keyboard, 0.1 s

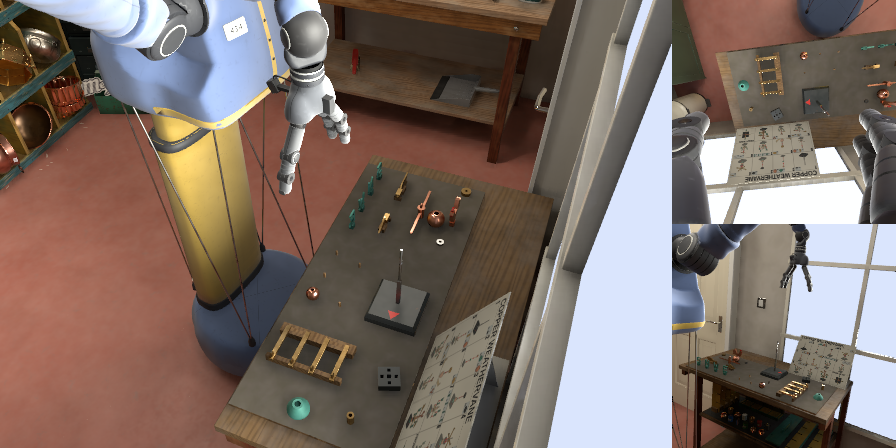R -66 790 951, 0 100 0, 55 0 84, 152, tips 0 -92 177, 15 90 178, -15 90 178. Base. Camera 1413, -2 72 70, 100 3 0

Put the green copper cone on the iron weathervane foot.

> w1 B -3 -18 2.5
